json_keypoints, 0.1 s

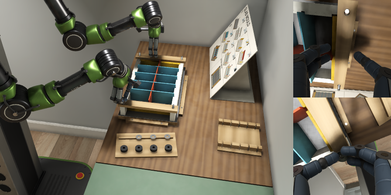R 463 36 955, 1 3 -100, -35 -94 -3, 8, tips 0 -14 130, 12 6 129, -12 15 131. L 533 389 970, 2 -4 -100, 1 100 -4, 45, tips 0 32 145, 12 -30 146, -12 -30 147. Base. Camera 730 -963 1833, -13 75 -64, 99 17 0
{"right": {"points": [461.3, 33.3, 1075.1, 468.0, 49.2, 955.6, 458.3, 23.4, 954.8], "thumb": [0.0, -13.9, 129.9], "index": [11.5, 6.4, 129.5], "middle": [-11.5, 15.3, 131.4]}, "left": {"points": [530.5, 394.4, 1089.5, 533.1, 421.5, 968.2, 532.5, 357.1, 971.0], "thumb": [0.0, 31.6, 145.5], "index": [11.5, -30.0, 146.3], "middle": [-11.5, -30.1, 146.8]}, "base": [0.0, 0.0, 0.000]}

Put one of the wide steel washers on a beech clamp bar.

{"right": {"points": [461.9, 32.9, 1068.5, 467.3, 45.3, 948.9, 460.3, 26.6, 948.3], "thumb": [0.0, -11.3, 128.6], "index": [11.5, 6.6, 129.4], "middle": [-11.5, 9.8, 128.7]}, "left": {"points": [530.5, 394.2, 1089.6, 533.1, 421.3, 968.3, 532.5, 357.1, 971.0], "thumb": [0.0, 32.0, 145.5], "index": [11.5, -30.5, 146.2], "middle": [-11.5, -30.0, 146.8]}, "base": [0.1, 0.0, 0.000]}
